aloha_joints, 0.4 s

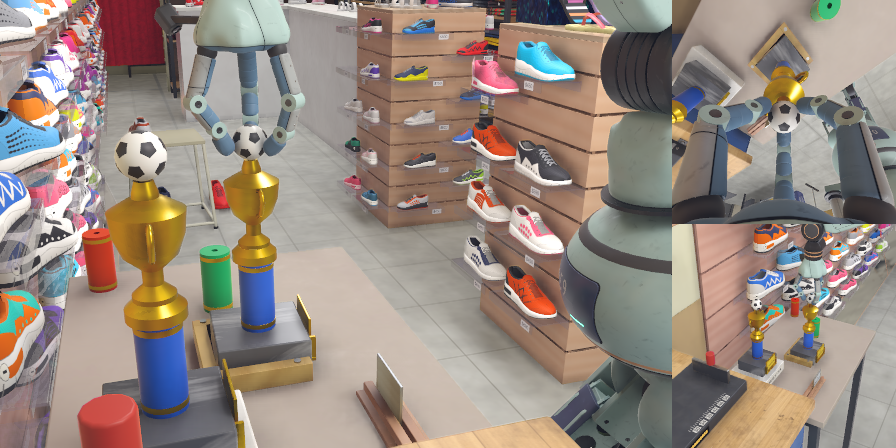R joints -22 19 89 -4 65 169, 464 187 251, -1 -1 -100, -82 -57 1, 33, tips 0 -24 146, 20 13 147, -23 13 147. Torso joints 257. Base. Camera 362 887 409, 2 -94 -34, -100 -2 0
[-0.391, 0.326, 1.550, -0.070, 1.134, 2.955, 0.23, 0.000, -0.024, 0.146, 0.020, 0.013, 0.147, -0.023, 0.013, 0.147, 0.257, 0.000, 0.000, 0.000]

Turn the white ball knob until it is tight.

[-0.396, 0.323, 1.554, -0.074, 1.130, 2.512, 0.34, 0.000, -0.032, 0.146, 0.028, 0.017, 0.146, -0.028, 0.016, 0.147, 0.257, 0.000, 0.000, 0.000]
